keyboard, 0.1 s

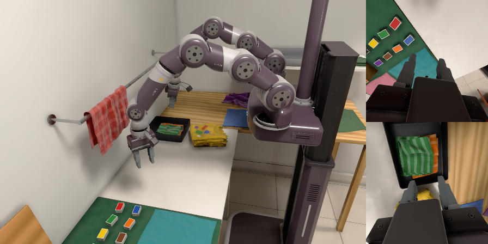R -85 590 1325, -12 95 30, 19 -27 94, 44. L -175 595 794, 1 100 0, 87 -1 48, 44. Base. Camera 1565, -2 48 88, 100 5 0

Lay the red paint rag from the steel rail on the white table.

R> d3 r2 s4 L> a2 r5 s1 e2
